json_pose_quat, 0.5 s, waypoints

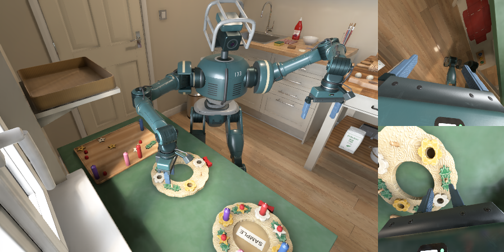R 579 -268 64, 0 0 -100, 97 -25 0, 38. L 408 349 236, 0 0 -100, 0 -100 0, 110. Base. Camera 1138 -190 705, -82 0 -58, 0 100 -1
{"right": {"position": [0.579, -0.268, 0.064], "rotation": [0.001, 0.790, 0.613, 0.000], "gripper": 0.038}, "left": {"position": [0.408, 0.349, 0.236], "rotation": [0.000, 1.000, 0.001, 0.000], "gripper": 0.110}, "base": [0.000, 0.000, 0.000]}

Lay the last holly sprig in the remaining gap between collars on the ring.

{"right": {"position": [0.466, -0.320, 0.068], "rotation": [-0.001, 0.583, 0.813, 0.001]}}
